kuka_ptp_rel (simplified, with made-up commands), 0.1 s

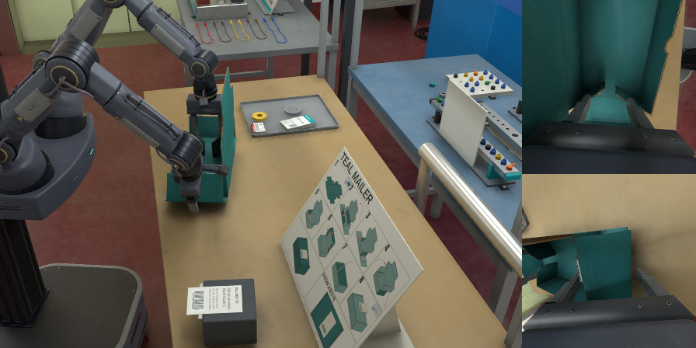R joints -4 48 -14 86 26 52 -24, 531 -137 55, -1 50 -87, 2 -87 -50, 100. L joints -25 47 -21 86 -6 51 -76, 527 124 84, 1 0 -100, -100 -1 -1, 66. Torso joints 547. Base. Camera 799 -1393 977, -6 82 -56, 100 7 0

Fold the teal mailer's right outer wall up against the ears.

R: PTP_REL {A1 0.17, A2 -0.51, A3 0.75, A4 -0.03, A5 0.53, A6 0.81, A7 -0.10}
L: GRIP(65.0)
